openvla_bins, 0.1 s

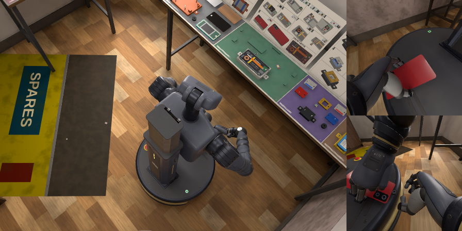R 256 144 2005, -58 59 56, -54 -79 28, 13, tips 17 27 106, 18 66 108, 6 43 74, -10 40 65, -21 39 59. L 157 199 1965, -49 47 73, -54 -83 17, 65, tips 15 -5 124, 23 -88 125, 6 -82 125, -10 -43 56, -22 -41 51. Base. Camera 2164, 4 -40 -92

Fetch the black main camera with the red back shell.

126 129 129 127 128 126 21 128 130 127 128 126 127 128 128 127 128 128 128 128 128 128 128 128 128 128 128 128 132 128 128 128 128 128 128 128 128 128 128 128 128 128 128 128 128 128 128
